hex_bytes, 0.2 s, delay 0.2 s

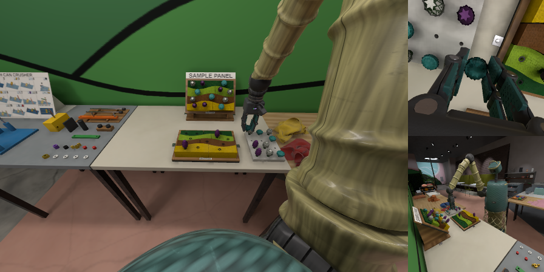R 229 423 568, 0 100 0, -100 0 2, 32. Base. Head -28 41. Camera 535, 0 65 76, 100 0 0

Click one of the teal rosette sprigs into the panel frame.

75FA447FD800800800CD4800800800800800
